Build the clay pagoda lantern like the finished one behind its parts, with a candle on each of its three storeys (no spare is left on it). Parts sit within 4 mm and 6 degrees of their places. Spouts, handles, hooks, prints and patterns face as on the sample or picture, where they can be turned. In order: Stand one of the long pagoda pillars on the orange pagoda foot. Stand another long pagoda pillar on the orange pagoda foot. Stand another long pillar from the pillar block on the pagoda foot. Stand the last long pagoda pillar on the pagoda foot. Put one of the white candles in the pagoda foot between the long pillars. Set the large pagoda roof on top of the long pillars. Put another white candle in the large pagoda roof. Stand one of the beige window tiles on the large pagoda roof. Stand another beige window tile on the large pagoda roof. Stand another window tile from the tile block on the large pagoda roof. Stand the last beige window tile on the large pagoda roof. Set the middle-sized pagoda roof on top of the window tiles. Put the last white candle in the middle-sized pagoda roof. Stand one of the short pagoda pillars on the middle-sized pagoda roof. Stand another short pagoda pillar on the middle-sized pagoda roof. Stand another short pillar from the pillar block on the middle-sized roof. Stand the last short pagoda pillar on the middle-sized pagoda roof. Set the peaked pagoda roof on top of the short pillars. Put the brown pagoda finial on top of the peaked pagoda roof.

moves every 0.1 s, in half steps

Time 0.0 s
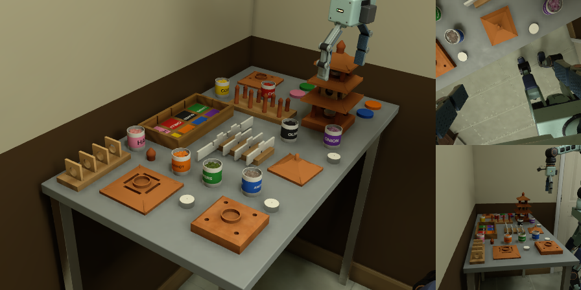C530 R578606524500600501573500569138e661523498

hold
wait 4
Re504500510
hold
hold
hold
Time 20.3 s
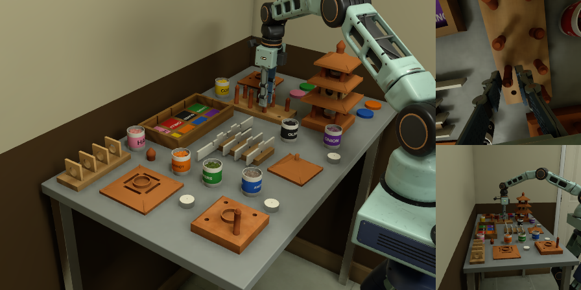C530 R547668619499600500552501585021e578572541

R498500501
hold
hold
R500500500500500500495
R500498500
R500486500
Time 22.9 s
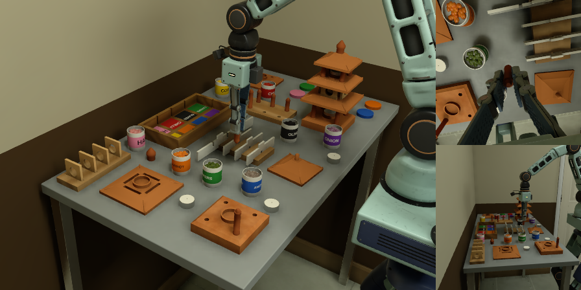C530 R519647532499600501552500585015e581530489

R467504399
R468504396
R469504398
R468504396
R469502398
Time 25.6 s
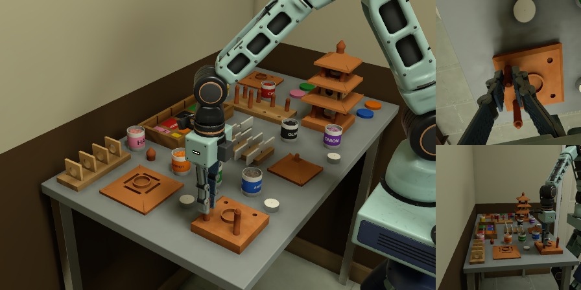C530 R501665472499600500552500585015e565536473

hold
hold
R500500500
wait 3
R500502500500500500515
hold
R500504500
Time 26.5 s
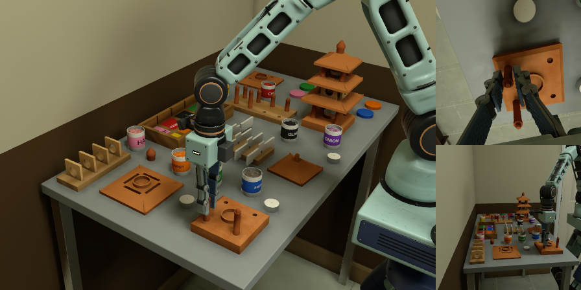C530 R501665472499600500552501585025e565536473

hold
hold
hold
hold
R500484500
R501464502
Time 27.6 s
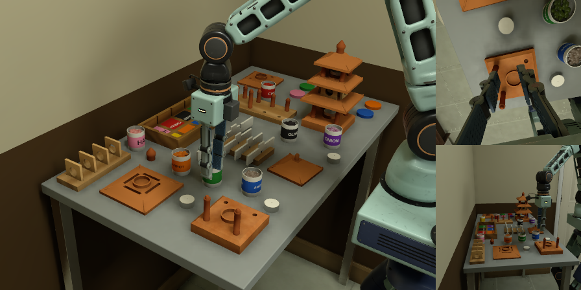C530 R503646485499600500553501585033e577529475

R522484607501510502500
R524498611504512502500
R524504611504512502500
R524508611504512502500
R523508612504512502500
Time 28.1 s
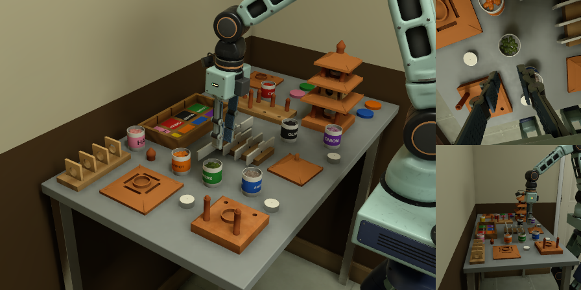C530 R510646515496600502562501578033e580529482

R525508612504512502500
R524508611504512502500
R524508611505514504500
R523508612505514504500
R524508611504512502500
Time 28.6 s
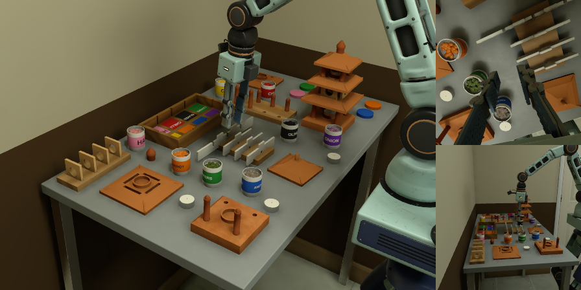C530 R516647542494600505570501571033e578532492

R524508611504512502500
R524508611506512503500
R523506609506512503500
R523506609504512502500
R524508613504512502500
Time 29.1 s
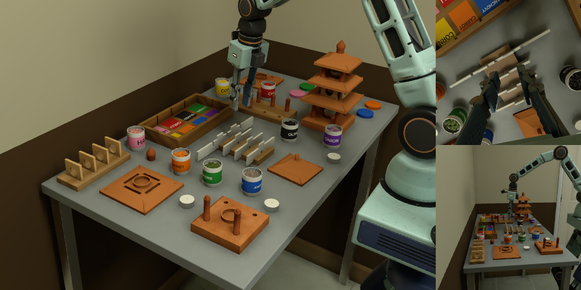C530 R523649572493599509578500563033e576539505

R524510611504512502500
R523508609506514503500
R524508611506514503500
R524508611504512502500
R524508611504510502500
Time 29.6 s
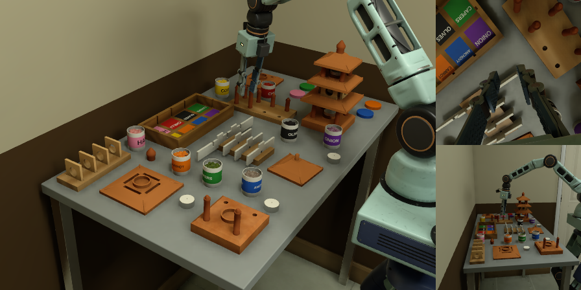C530 R531652606492599513585500552033e574551522

R522508607505510501500
R520506590505508501500
R515506574504504502500
R511504551
R506502531
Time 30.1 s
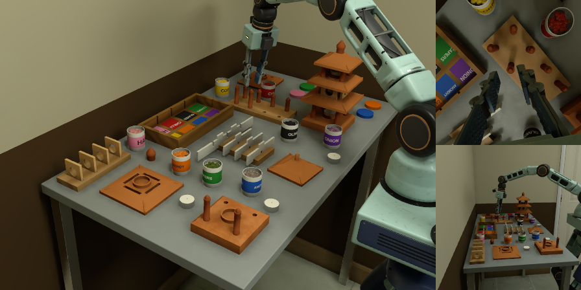C530 R536653625492599515588500548033e575566536

R501500513
R500500504
hold
hold
R500510500
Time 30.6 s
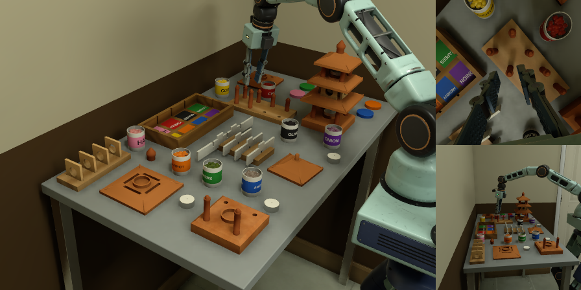C530 R536653627492598516588500548033e575568537

R500524500
R500542500
R500552500
R500550500
R502542499
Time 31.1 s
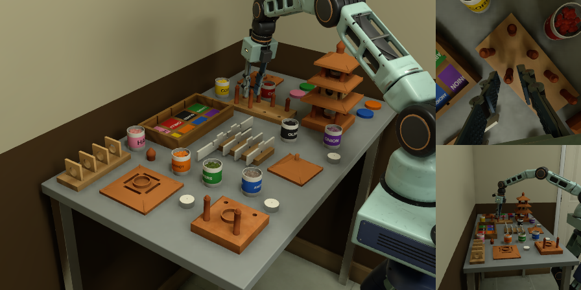C530 R536664627492598515588500548033e574571538

R502526499
R500516500500502500478
R500508500
R500504500
hold
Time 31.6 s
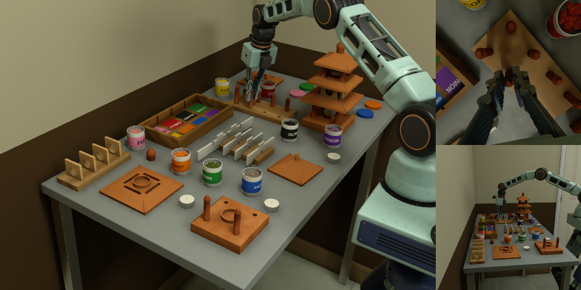C530 R536668627492598515588500547015e574573539

hold
hold
R500500500500500500495
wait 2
R500484500
R500464500
R500434500
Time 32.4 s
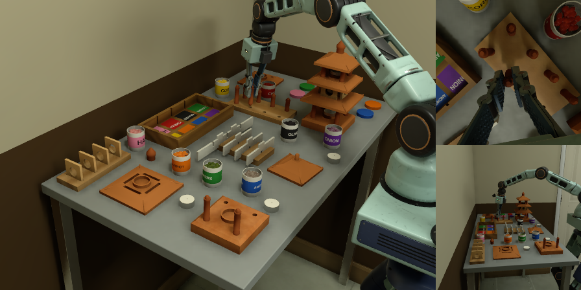C530 R536665627492598516588500547015e574571538

R497414495
R494410473
R489426449500502500500
R483454422500506500500
R478478402499508498500
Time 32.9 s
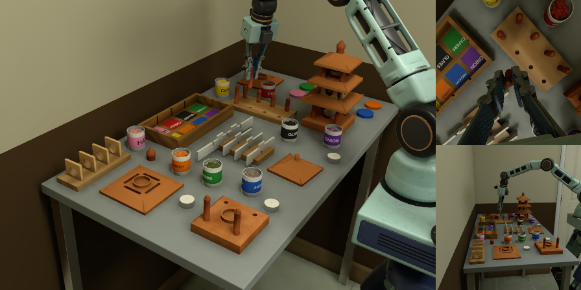C530 R533645614492598516590500545015e575556528

R478494390499510498500
R480500389499512498500
R483504390497512499500
R483506390497512499500
R485504389497512499500
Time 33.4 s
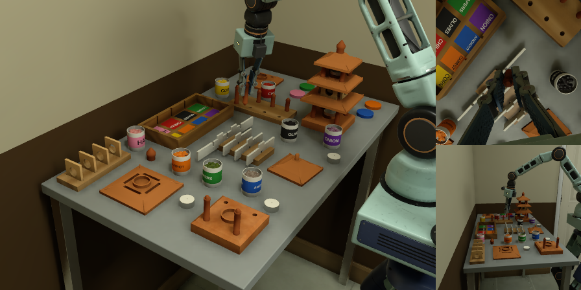C530 R527645583494598517594500534015e575540507

R486504388499512498500
R489504389499512498500
R492504389499512498500
R492504387497514499500
R495504387497514499500
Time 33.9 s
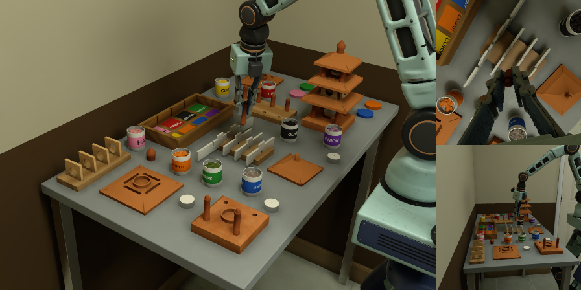C530 R525646556496598518597500524015e578531489

R498504388500512500500
R500504387500512500500
R500502387497512499500
R501504386497512499500
R503504390499512498500
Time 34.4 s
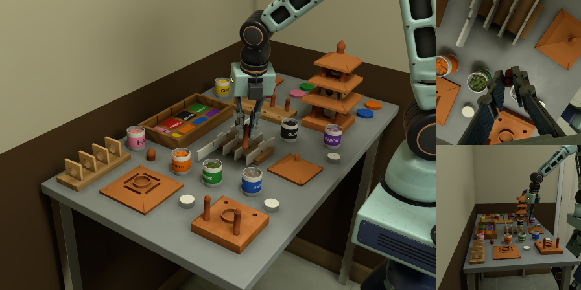C530 R524648522498598518599500512015e586526476

R505504389499512498500
R508504389497512499500
R510504388498514501500
R510504388498512501500
R511506390499510498500
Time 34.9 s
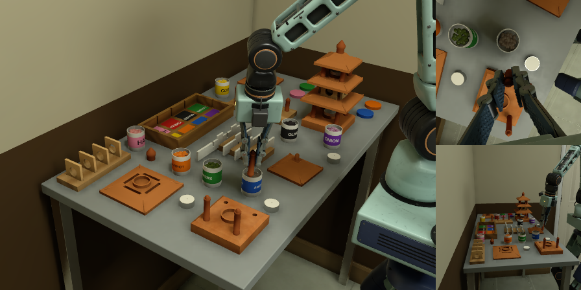C530 R526649492499598518600500501015e593524469

R511516403499508498500
R509526423
R505544453497502499500
R502556480
R500548496
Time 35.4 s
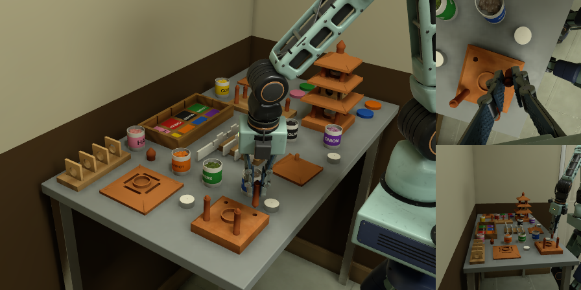C530 R528658477501598518600499498015e587525465

R500530500
R501514502
hold
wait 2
R500500500
R500504500
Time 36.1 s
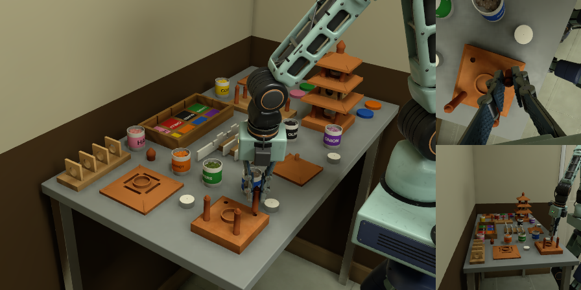C530 R528662477501598518600500498015e584526465

R500508500500502500500
R500510500
R500510500
R502508499
R499508498
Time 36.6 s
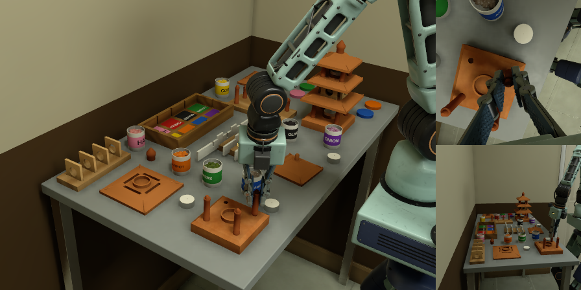C530 R528664477501598517600499497015e582527464

R500508500
R500506500
hold
hold
R500500500
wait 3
R500500500500500500515
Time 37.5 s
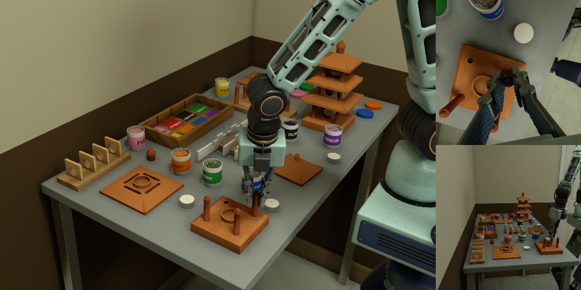C530 R528665477501598517600500497015e581527464

R500502500
hold
hold
hold
hold
R500484500
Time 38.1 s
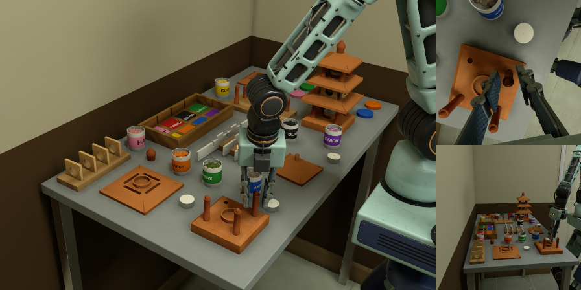C530 R528665477501598517600500497030e581527464

R500468500
R499450505
R499444519
R498458549500498500500
R497476583502496499503
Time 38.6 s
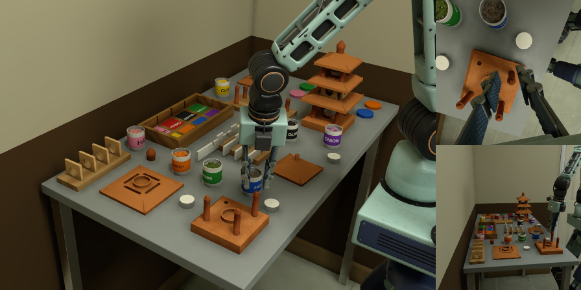C530 R528654482500598517600500498030e591524467

R497490603503494501500
R496498609503490501500
R498500612504488500500
R497502615507488500500
R497502615505488501500
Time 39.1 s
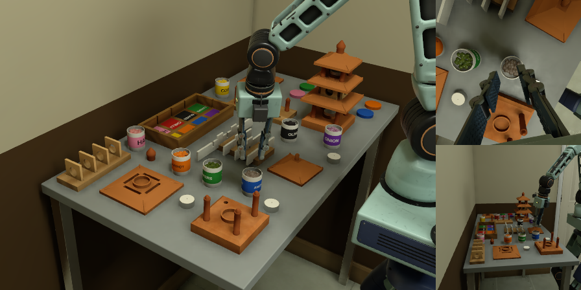C530 R527653512499598520600500507033e588525473

R496500613505488501500
R496500613505488501500
R497500610505488501500
R497500610505486501500
R497502610505486501500
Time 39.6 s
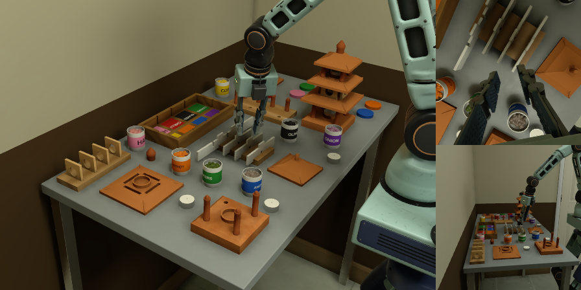C530 R527653542496597523598500518033e581529483

R496502613505488501500
R496500613505488501500
R495500611505488501500
R496500613505488501500
R495502611506488503500
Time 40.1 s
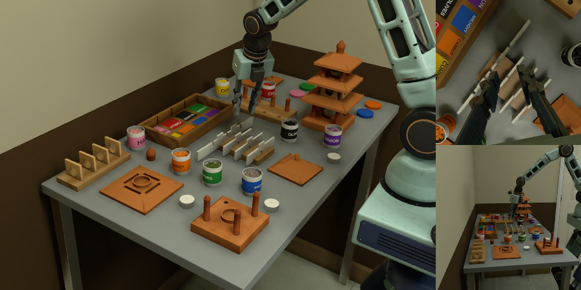C530 R526653573492596526596500529033e576536498

R497500610506488503500
R497500610504488502500
R495500611504486502500
R495502611505486504500
R497500610506488503500
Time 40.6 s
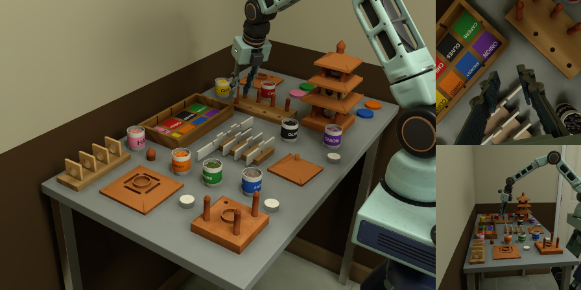C530 R525653604487595528591500541033e575547518

R497500610506490503500
R496502606504490502500
R498502593504494502500
R497500575504496502500
R495498551
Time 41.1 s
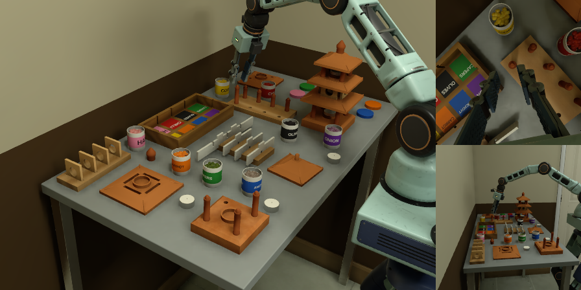C530 R525653630484594529588500548033e575564535

R497500532
R500500516
hold
hold
hold
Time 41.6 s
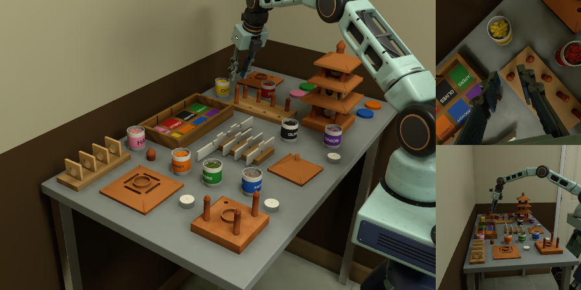C530 R525653635484594530588500548033e575568537

R499510498
R499522498
R497540499
R498550501
R499552498
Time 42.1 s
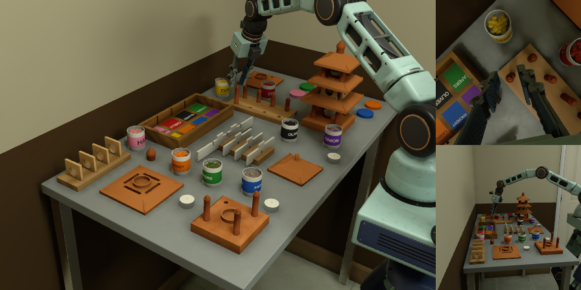C530 R524661634484594530588500548033e574571538

R500540500
R500526500
R502518499500500500478
R500508500
R500502500
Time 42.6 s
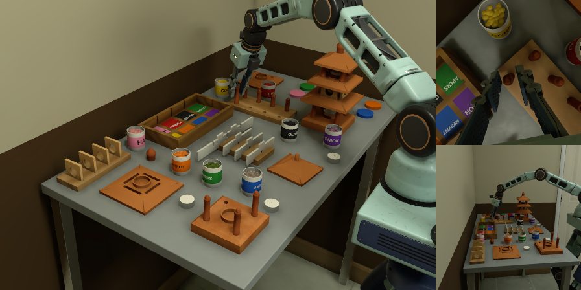C530 R524668634484594530588500548023e573574539

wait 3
R500500500500500500495
hold
hold
R500486500
R499466498
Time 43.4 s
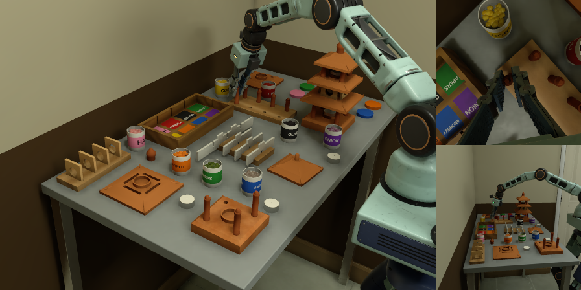C530 R524668634484594530588500548015e573573539

R499438491
R499418478
R497414455
R494426434
R491444413
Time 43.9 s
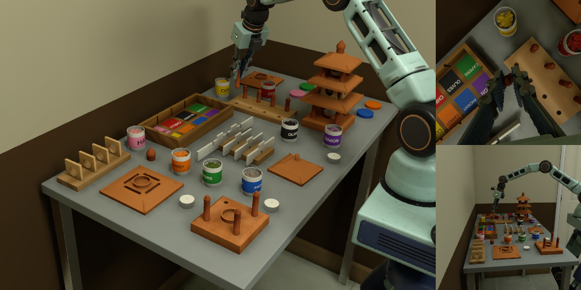C530 R523648625483594531588500548015e575558530

R492458398
R492472389
R491484388
R490494390
R491500388
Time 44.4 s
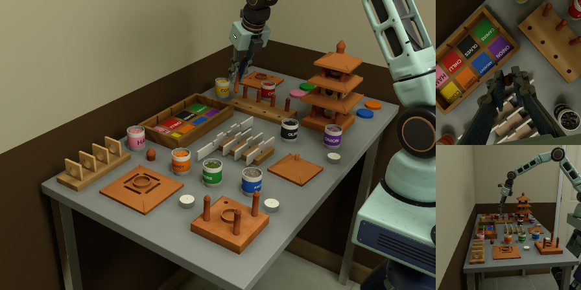C530 R521641596483594531588500548015e578539509

R491504388
R492506389
R492508389
R492508389
R490510390499500498500
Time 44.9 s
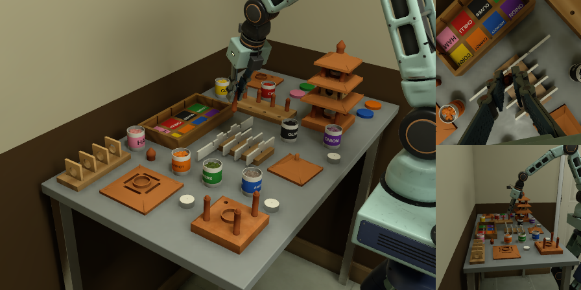C530 R518642565483594531588500548015e582530491

R491510392
R492510389
R492508389
R492508389
R493508391
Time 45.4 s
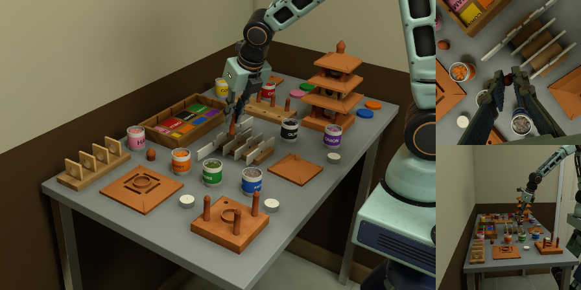C530 R516645538483594531588500548015e587526478

R492510389
R491510388
R491510388
R491512392
R492524394
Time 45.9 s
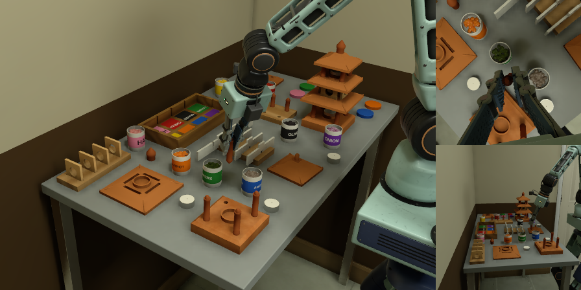C530 R513648505483594531588500548015e590525470

R493536403499500498500
R496548429
R497554458
R499546482
R500530496
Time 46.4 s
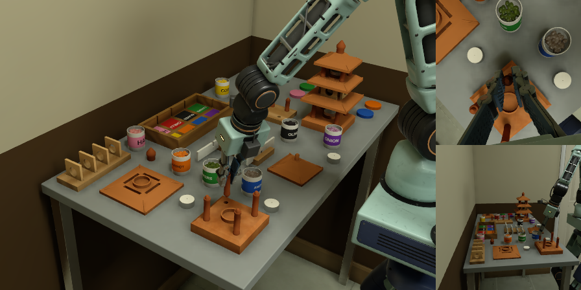C530 R512660488484594531588500548015e580528465

hold
R500502500
R500500500
hold
hold
R500504500499500503500
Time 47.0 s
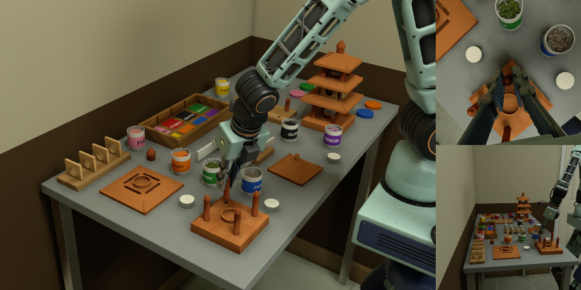C530 R512662488483594530588500548015e579528465

R500508500
R500510500
R500508500
R500508500
R500508500
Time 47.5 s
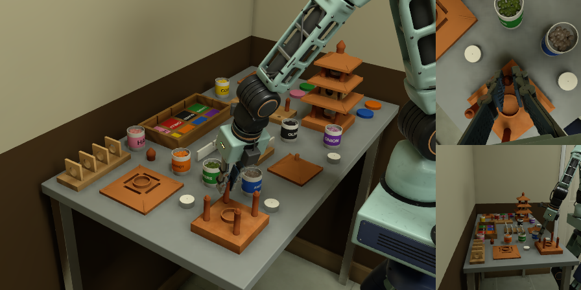C530 R512664488483594530588501548015e577529464

R500508500
R500508500
hold
hold
R500500500
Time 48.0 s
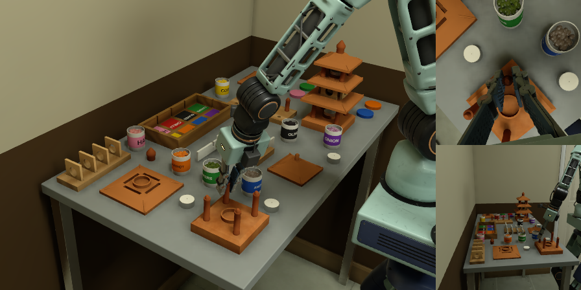C530 R512665488482594530588501548015e577529464

hold
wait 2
R498502501500500500515
hold
R500502500
hold
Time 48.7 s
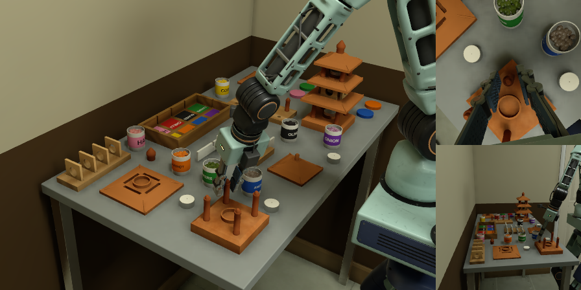C530 R512665488483594530588501548030e576529464

hold
hold
R500488500
R500472500
R498452501
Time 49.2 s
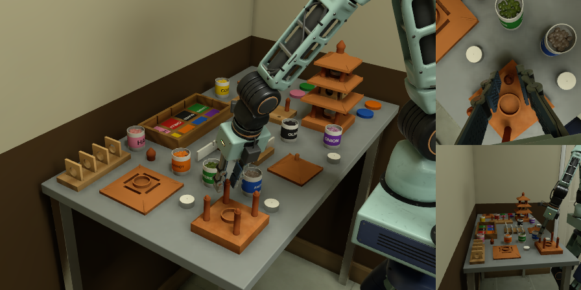C530 R512661488482594530588501548030e579528465

R494438501
R478446506496496498500
R462466510493490495520
R448490514486484492500
R446510515484478488500
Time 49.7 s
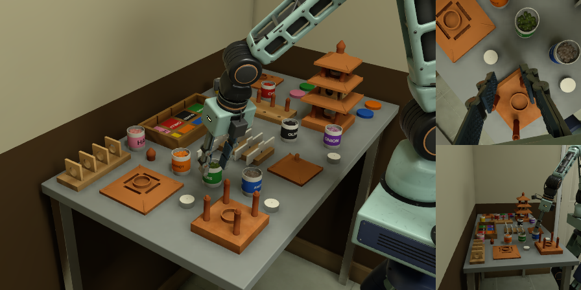C530 R503651491485596521583501556049e582527469

R447522517483474487500
R451528515483472487500
R457534513483472487500
R462540510485472486500
R470546508486474487500
